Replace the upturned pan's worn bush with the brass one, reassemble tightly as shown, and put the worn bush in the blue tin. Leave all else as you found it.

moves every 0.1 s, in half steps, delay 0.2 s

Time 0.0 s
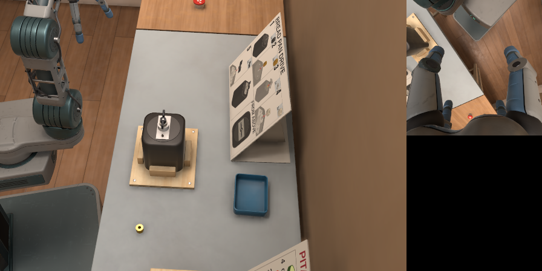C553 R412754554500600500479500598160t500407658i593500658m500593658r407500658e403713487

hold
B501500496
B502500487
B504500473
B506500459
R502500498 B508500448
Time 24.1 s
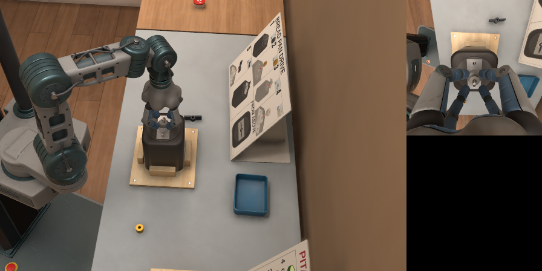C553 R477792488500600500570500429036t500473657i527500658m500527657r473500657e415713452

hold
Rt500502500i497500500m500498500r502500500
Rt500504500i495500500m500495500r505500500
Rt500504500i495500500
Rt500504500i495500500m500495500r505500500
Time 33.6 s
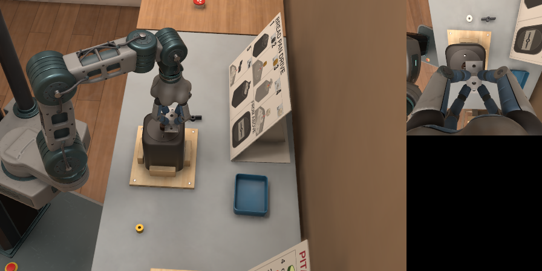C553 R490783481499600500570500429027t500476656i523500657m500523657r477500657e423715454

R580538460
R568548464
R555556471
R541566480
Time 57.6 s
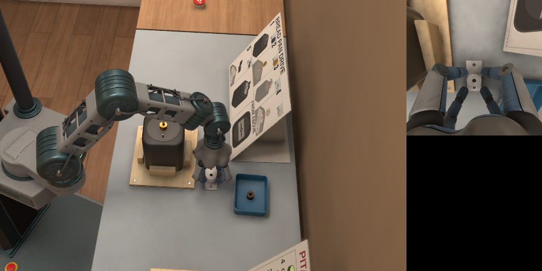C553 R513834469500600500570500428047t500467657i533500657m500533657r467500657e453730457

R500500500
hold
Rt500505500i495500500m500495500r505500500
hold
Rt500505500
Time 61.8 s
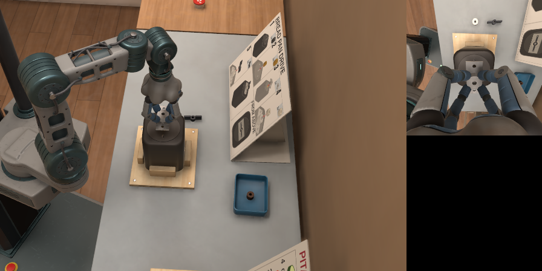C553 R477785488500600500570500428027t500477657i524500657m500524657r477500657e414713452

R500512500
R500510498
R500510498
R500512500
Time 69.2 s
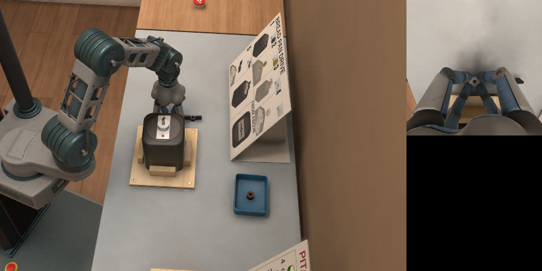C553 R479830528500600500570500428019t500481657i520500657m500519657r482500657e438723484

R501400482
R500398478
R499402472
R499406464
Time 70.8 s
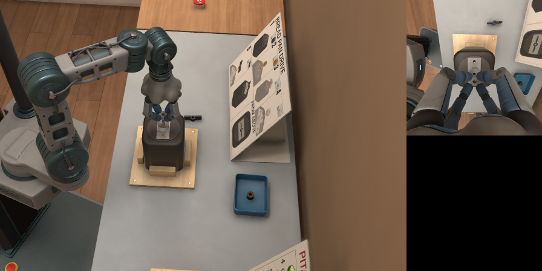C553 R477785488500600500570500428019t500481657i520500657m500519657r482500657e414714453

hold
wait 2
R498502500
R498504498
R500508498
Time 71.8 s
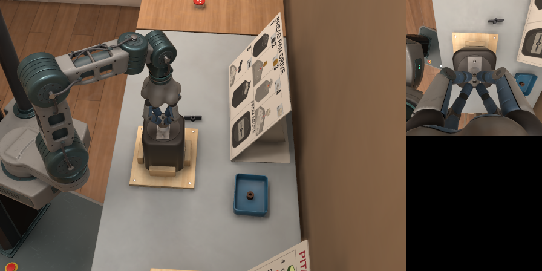C553 R477788488500600500570500428019t500481657i520500657m500519657r482500657e414714453

R500512500
R500510500
R500510500
R500512500
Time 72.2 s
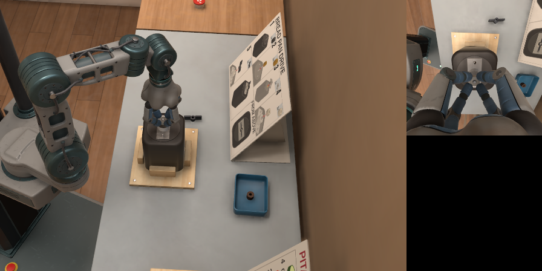C553 R477790488500600500570500428019t500481657i520500657m500519657r482500657e415714453

R500510500e505500495
hold
hold
R500502500
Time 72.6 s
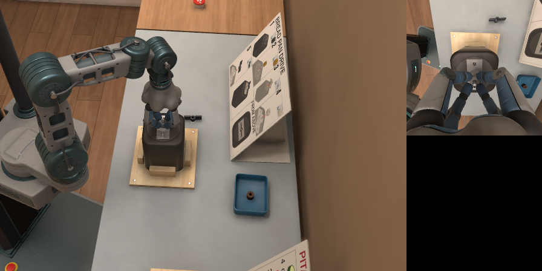C553 R477792488500600500570500428019t500481657i520500657m500519657r482500657e415714452

hold
Rt500502499i495500498m500496498r504500498
R500500500t500501500i499500500m500499500r501500500
R500498500t500498500i502500500m500502500r498500500
Rt500496500i504500500m500504500r496500500
R500490500t500493500i506500500m500507500r492500500
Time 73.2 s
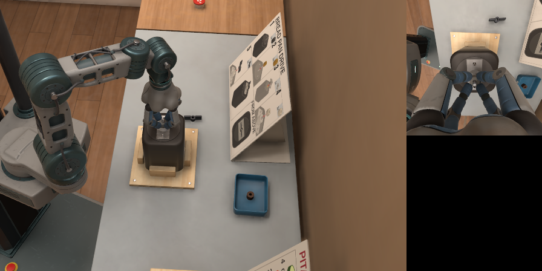C553 R477792488500600500570500428020t500480657i521500657m500520657r481500657e415714452

R500472500i506500500r492500500
R503462506500496500500r494500500
R510468520500490500500
R522482541500478500500
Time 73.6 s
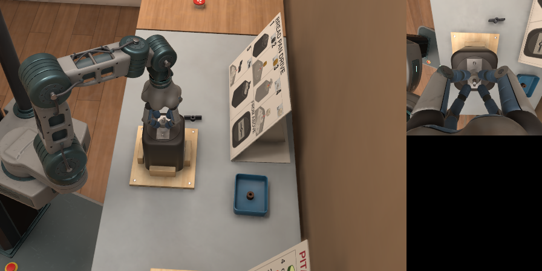C553 R477788488500600500570500428033t500474657i526500657m500526657r474500657e415713452

R537498564498454500500
R546512581498428500500
R550522590500410500500m500501500
R548532589502402500500
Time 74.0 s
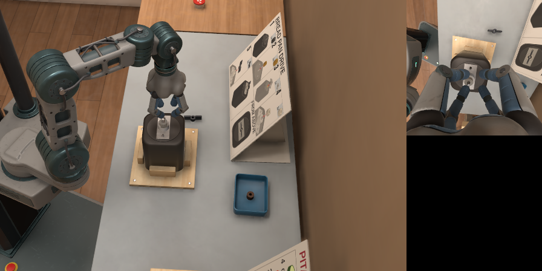C553 R484786500500600499589500455034t500473657i527500657m500527657r472500657e424715461

R545544583502398500500
R541558574502400498500
R532576561502402498500
R525586546502412498500
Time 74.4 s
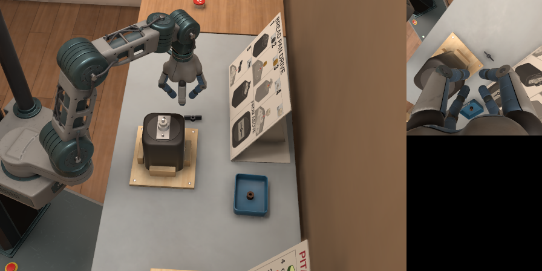C553 R493793516499600500598501518035t500473657i528500657m500528657r472500657e437720475

R519588535502432498500
R513576526502456498500
R507554515500480498500
R503532506
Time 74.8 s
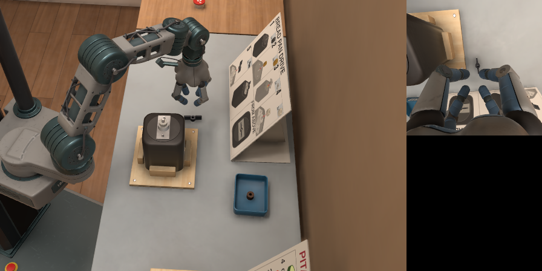C553 R498811526500600500573500569035t500473657i528500657m500528657r472500657e445726483

R500514500502500500500
hold
hold
hold
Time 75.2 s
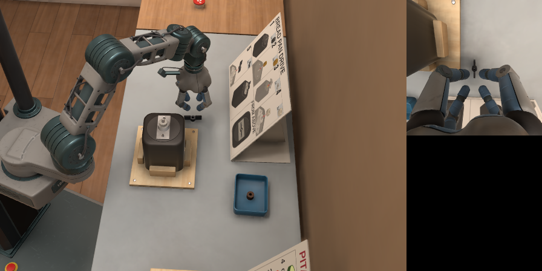C553 R499817527500600500569500573035t500473657i528500657m500528657r472500657e446727484

R500526500
R500556500
R500572500e518526511
R500572500e518528511
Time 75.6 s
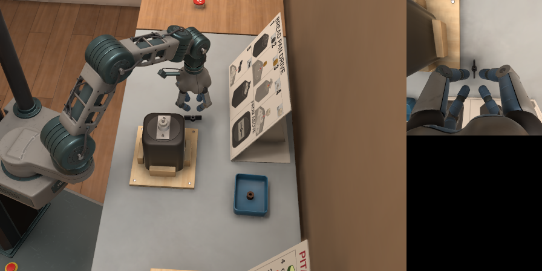C553 R499823527500600500569500573035t500473657i528500657m500528657r472500657e448729485

R500556498e514520510
R498536500e509516506
R498516500
hold
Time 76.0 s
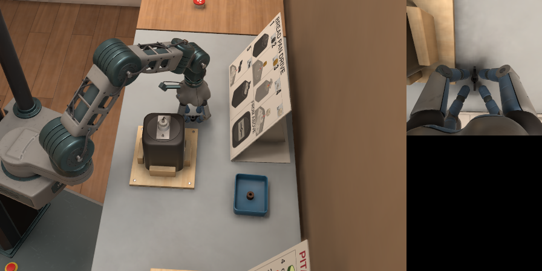C553 R499835527500600500569500573035t500473657i528500657m500528657r472500657e451734487

hold
R500500500
Rt500504500i495500500m500496500r504500500
hold
Rr504500500
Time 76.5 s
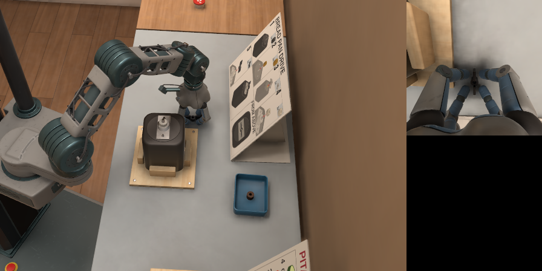C553 R499835527500600500569500572034t500474657i527500657m500527657r473500657e451734486

R500500500t500504500i495500500m500496500r505500500
Ri495500500m500496500
Rt500504500m500496500r505500500
Rt500504500i495500500m500496500r505500500
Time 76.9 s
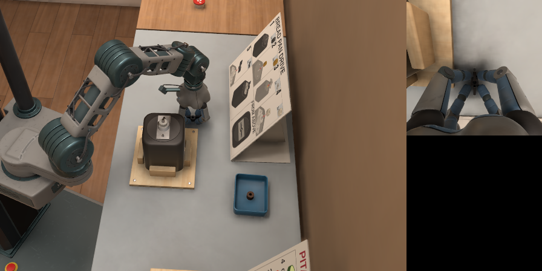C553 R499835527500600500569500572024t500479657i521500657m500522657r478500657e451734486

Rt500504500i495500500m500496500r505500500
Rt500504500i495500500m500496500r505500500
Rt500504500i499500500m500496500r505500500
Rt500499500m500496500r500500499
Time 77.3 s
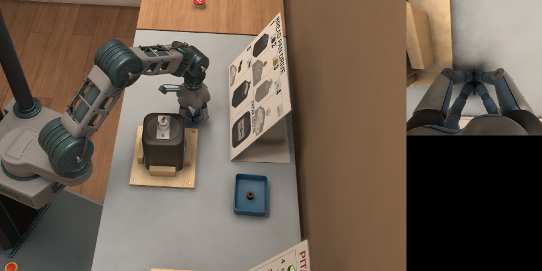C553 R499835527500600500569500572015t500484658i517500658m500518658r483500658e451734487

Rt500502498i494500497m500496498r505500497
Rt500505497i489500495m500492496r509500495
Rt500507497i487500494m500491495r511500495
Rm500491495r511500495
R500492500
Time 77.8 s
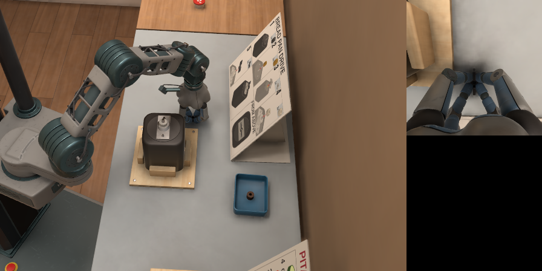C553 R499835527500600500569500572013t500484657i516500657m500516657r484500657e451734487

R500480500m500491495
R500456498500498500500t500506497r511500494
R499432496500494500500
R497408496500490500500t500507497i488500494m500490495r512500494
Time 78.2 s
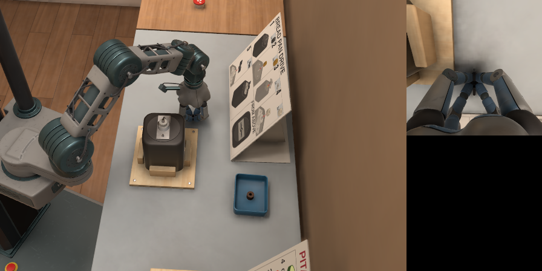C553 R499829527500600501568499573013t500484657i515500657m500516657r484500657e449732485

R495396493498484500500
R491394483498480500500i487500494
R486400472500480500500
R478408457500480500500
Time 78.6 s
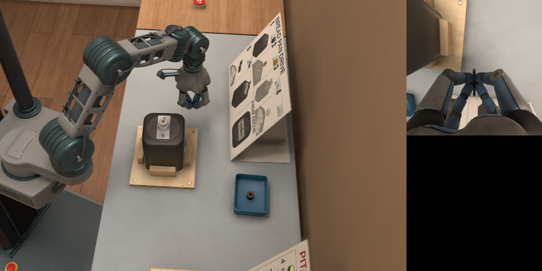C553 R497810525501600500560499580012t500484657i515500657m500516657r484500657e443725481

R469416443498478502500
R460428428498476502500
R458438419498478500500
R453444413500480500500
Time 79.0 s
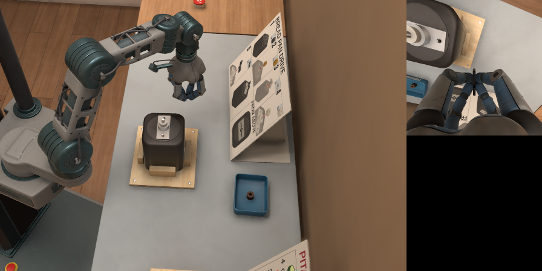C553 R490791512501600500545499589012t500484657i515500658m500516657r484500657e434719470

R453450413500480502500
R455466417498484502500
R462484428498490502500
R470506449
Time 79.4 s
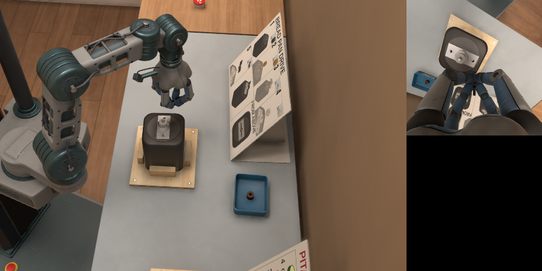C553 R481782496501600501534499594012t500484657i515500658m500516657r484500657e421715455

R481522467
R493522485
R497512494
hold
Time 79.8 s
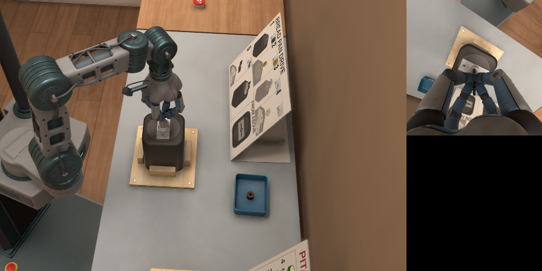C553 R477785488500600500532500595012t500484657i515500658m500516657r484500657e415714450

R500500500
hold
hold
hold
hold
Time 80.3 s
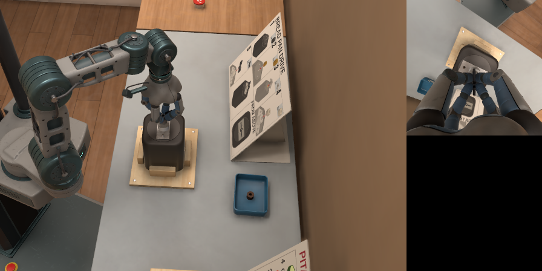C553 R477785488500600500532500595012t500484657i515500658m500516657r484500657e415714450

R498502500500498500500
R498506498
R500510498i487499493r511499495
R500512500
R500510500500504500500
R500506500500536500500
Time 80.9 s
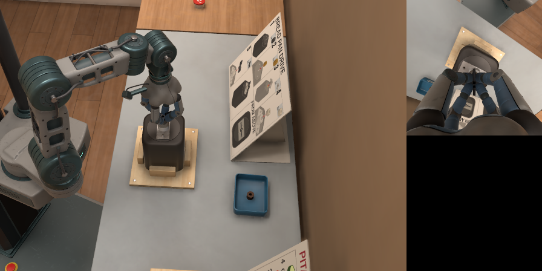C553 R477787488500600500532500595012t500484657i515500658m500516657r484500657e415714450

R500502500500578500500
R500500500500602500500
R500500500500606500500
R500500500500572500500
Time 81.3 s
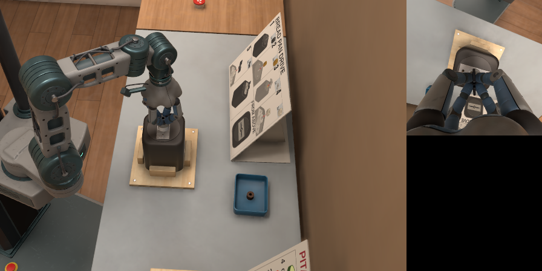C553 R477788488500600500564500577012t500485657i515500657m500516657r484500657e415714451

R500500500500530500500
hold
hold
Rt500506497i489499494m500491496r510499495
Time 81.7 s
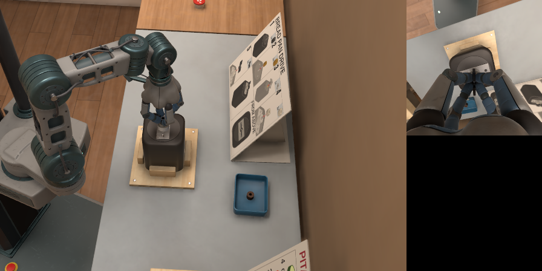C553 R477788488500600500590500543012t500485657i515500657m500516657r484500657e415714451

Rt500502499i495500498m500496498r504500498
Rt500499500i501500500m500501500r499500500
Rt500497500i503500500m500503500r497500500
Rt500495500i505500500m500505500r495500500
Rt500485500i516500499m500515500r485500500
Rt500475500i527500499m500525500r475500500
Rt500468501i534500500m500534501r467500500
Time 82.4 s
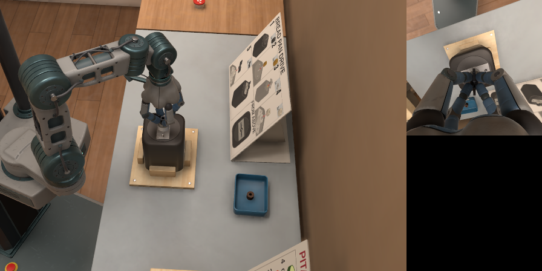C553 R477788488500600500590500543025t500478657i521500658m500522657r478500657e415714451

Rt500471500i530500500m500530500r470500500
hold
hold
hold
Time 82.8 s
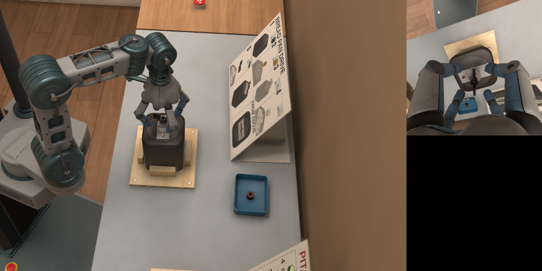C553 R477788488500600500590500543088t500446658i553500658m500553658r447500658e415714451

R498500498i502500500
R480498490
R459496477
R464494460500498500500
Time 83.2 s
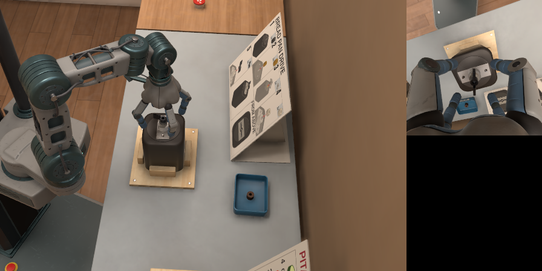C553 R476788488500600500590500543099t500441657i559500657m500559657r441500658e414713450

R485498446500496500500
R487500443500494502500
R472500448498494502500
R455500466498492500500
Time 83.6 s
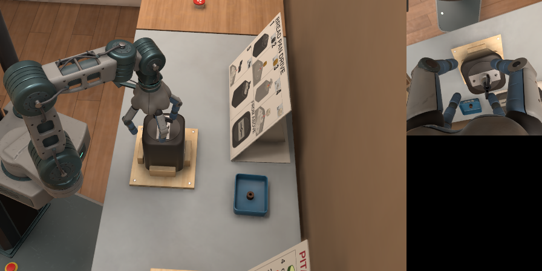C553 R470788479501600500589499545100t500441657i559500658m500560657r441500658e406713444

R445500488500492500500m500497500
R447500512500494500500
R457500531500494500500m500496500
R479500547500492502500
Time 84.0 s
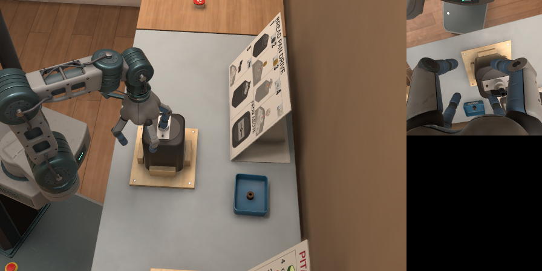C553 R459788474501600500586499550101t500441657i559500658m500561657r441500658e397714438

R498500555500492502500
R522500551500492502500m500499501
R541500541500492500500
R554502518500492500500m500502501
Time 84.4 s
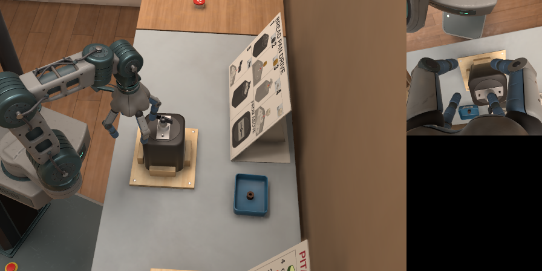C553 R457788483500600500584500554097t500441657i559500658m500557657r441500658e401714441

R560502496500492500500
R554500471500492500500m500505500
R540500454500494498500
R518500444502494498500m500505499e494500479
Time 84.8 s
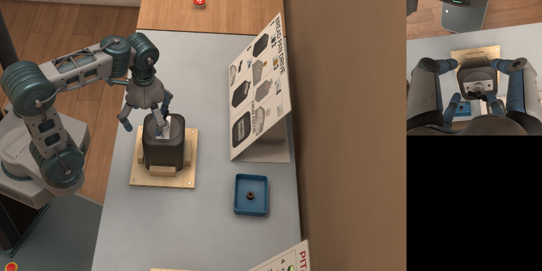C553 R469788486500600500580500559096t500441657i559500658m500556658r441500658e409713447

R496500440500494498500
R474500448500494500500
R458500463500494500500
R448500484500494500500m500497500
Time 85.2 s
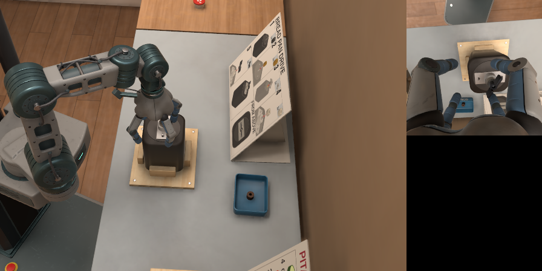C553 R471788474500600500577500564103t500441657i559500658m500563657r441500658e405713442

R446500504500492500500m500495500
R457500529498492500500m500494500
R470500546498492502500m500494500
R494500554500492502500m500496500
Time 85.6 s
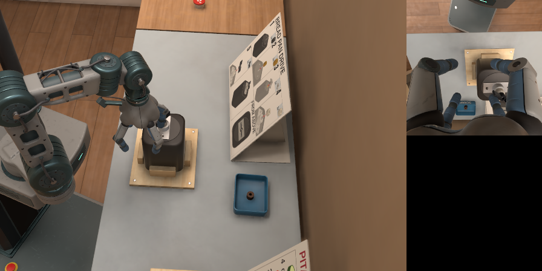C553 R461788472501600500574499567102t500441657i559500658m500562657r441500658e397714437

R517502554500492500500
R539502541500492500500
R554500524500492502500m500502501
R559500501502492500500m500504501
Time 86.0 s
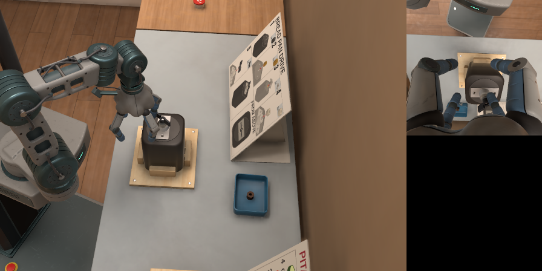C553 R462788483500600500570500572095t500441657i559500658m500555657r441500658e404713442

R557502479502494500500
R543500459500494498500m500504500
R526500444500494498500m500504500
R501500441500494498500
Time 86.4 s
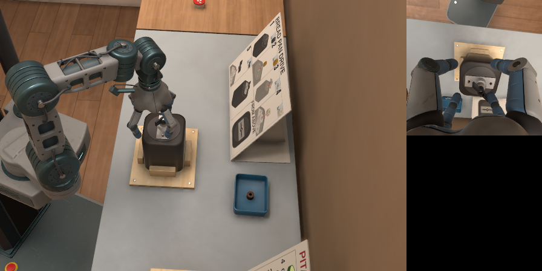C553 R473788482500600500566500575098t500441657i559500658m500558658r441500658e411713446

R479500445500494500500
R462500461500494500500
R449500477498494500500m500497500
R447500502498492500500m500496500
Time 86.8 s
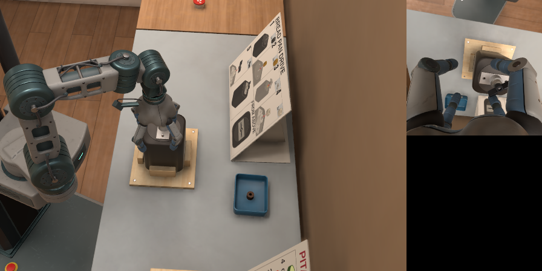C553 R471788469500600501562499579104t500441657i559500658m500564658r441500658e404713441

R452500526500492500500m500495499
R470500543500492500500m500495499
R488500553500492502500m500496499
R513500555500492502500
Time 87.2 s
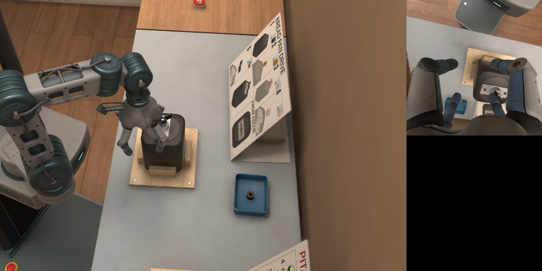C553 R461788473501600500558499582098t500441657i559500658m500559657r441500658e398714438

R533502546500492502500m500501500
R550502527500492500500m500503501
R561502509500492500500m500504501
R558500485500494500500m500505501
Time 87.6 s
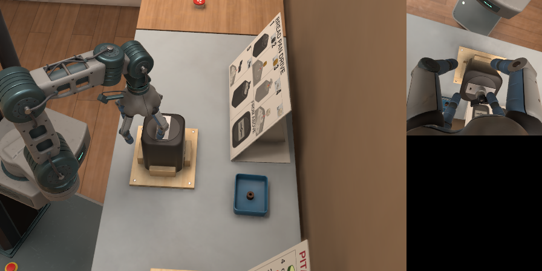C553 R465788482500600500554500584095t500441657i559500658m500555657r441500658e407713444

R548500464500494498500m500504501
R529500448502494498500m500504500
R509500441500494498500
R485500446500494500500
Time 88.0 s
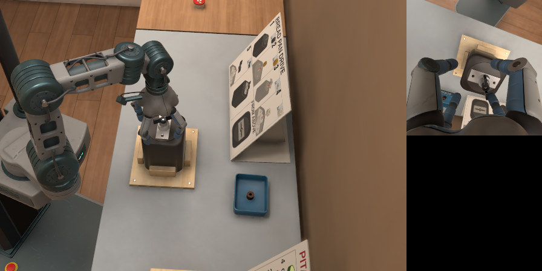C553 R476789478500600500549500587100t500441657i559500658m500561658r441500658e412714446

R465500456500494500500m500498500
R452500475500494500500m500496500
R446500496500492500500m500495500
R451500522498492500500m500494500
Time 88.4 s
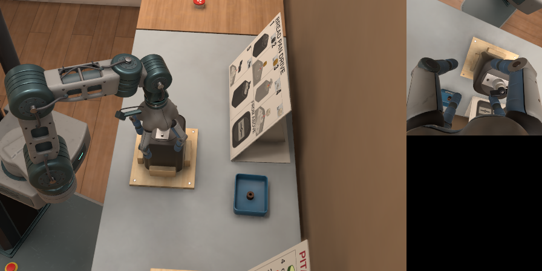C553 R471789467500600501544499590104t500441657i559500658m500564657r441500658e404713441

R463500540498492500500m500495500
R486500552500492502500m500497500
R507500556500492502500
R530500547500492500500m500501500
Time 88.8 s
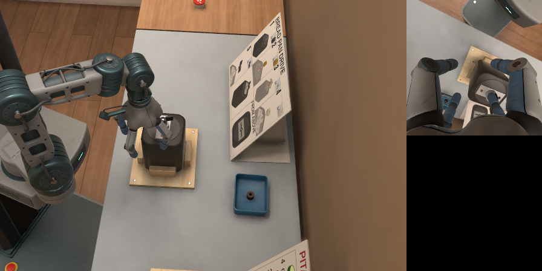C553 R464789474501600500539500592096t500441657i559500658m500556657r441500658e400713440

R548502536500492500500m500503500
R558502513500492500500m500504500
R560500493500494500500m500505500
R542500488m500505500
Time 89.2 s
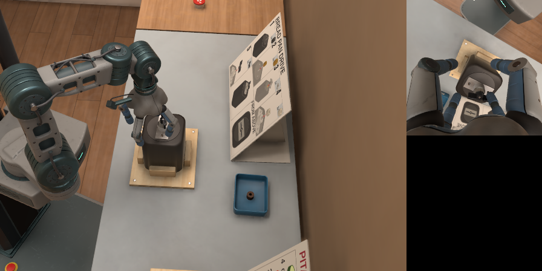C553 R472789481500600500533500594096t500441657i559500658m500556657r441500658e410713446

Rm500504500
R502500498
hold
Rm500499500
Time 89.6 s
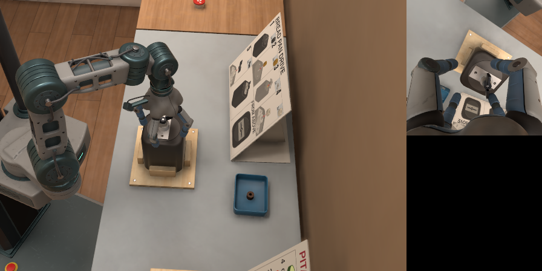C553 R478789480500600500532500595101t500441657i559500658m500561657r441500658e414714448

R500500500500498500500m500498500
R498500513t500510500i491500500m500490500r509500500
R496504542500502500500t500512500i488500500m500488500r512500500
R495506556t500512500i488500500m500488500r512500500
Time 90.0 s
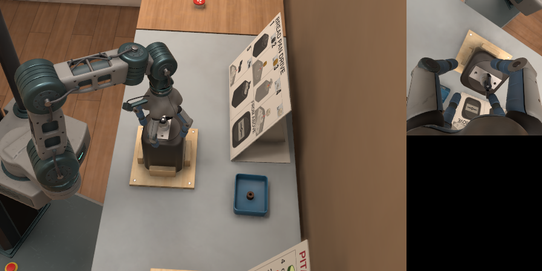C553 R477789480500600500532500595101t500441657i559500658m500561657r441500658e414714448

R497504537t500512500i488500500m500488500r512500500
Rt500512500i488500500m500488500r513500500
Rt500512500i488500500m500488500r513500500
Rt500512500i488500500m500488500r513500500
